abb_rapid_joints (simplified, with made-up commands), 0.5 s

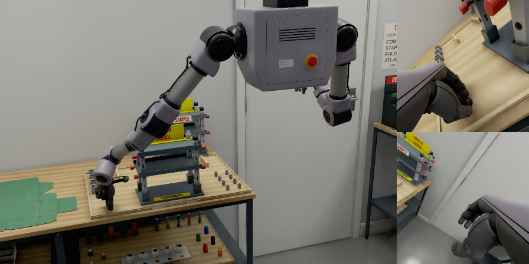R joints 13 13 127 12 -102 8, 480 -310 1250, 0 0 -100, 100 0 0, 38, tips 15 20 124, 23 73 125, 5 73 126, -11 40 66, -27 38 59. L joints 8 38 37 85 -32 -64, 361 608 870, 0 0 -100, -100 -2 0, 19, tips 15 -29 125, 22 -63 126, 5 -63 126, -11 -40 66, -27 -38 60. Torso joints 726. Base. Camera -1415 671 1738, 92 -24 -31, -26 -96 -4
T_ROB_R: MoveAbsJ [13.0,12.9,126.7,12.1,-101.8,8.0], v10, fine, tool0;
T_ROB_R: g_MoveTo 38.4;
T_ROB_R: Set_thumb [15.0,20.0,124.0];
T_ROB_R: Set_index [22.9,73.4,125.4];
T_ROB_R: Set_middle [5.0,73.4,125.5];
T_ROB_R: Set_ring [-11.3,39.8,65.9];
T_ROB_R: Set_little [-27.0,37.5,59.3];
T_ROB_L: MoveAbsJ [8.3,37.5,37.3,85.4,-31.7,-63.6], v10, fine, tool0;
T_ROB_L: g_MoveTo 18.8;
T_ROB_L: Set_thumb [14.9,-29.4,125.0];
T_ROB_L: Set_index [21.9,-63.3,125.5];
T_ROB_L: Set_middle [5.0,-63.1,125.5];
T_ROB_L: Set_ring [-11.3,-40.3,65.9];
T_ROB_L: Set_little [-27.1,-37.8,59.6];
Set_torso [725.8];
Set_base [0.0,0.0,0.0];

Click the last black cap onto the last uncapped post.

T_ROB_R: g_MoveTo 38.5;
T_ROB_R: Set_thumb [15.1,19.9,124.0];
T_ROB_R: Set_index [23.1,73.4,125.4];
T_ROB_R: Set_ring [-11.6,40.6,65.3];
T_ROB_R: Set_little [-27.3,37.5,59.3];
T_ROB_L: MoveAbsJ [-3.3,40.2,56.0,75.0,-30.1,-43.9], v150, fine, tool0;
T_ROB_L: g_MoveTo 0.0;
T_ROB_L: Set_thumb [17.9,-58.3,114.1];
T_ROB_L: Set_index [20.9,-49.5,120.6];
T_ROB_L: Set_middle [5.0,-48.1,119.0];
T_ROB_L: Set_ring [-11.4,-40.3,61.1];
T_ROB_L: Set_little [-27.1,-37.8,56.6];
Set_base [0.2,0.1,0.0];
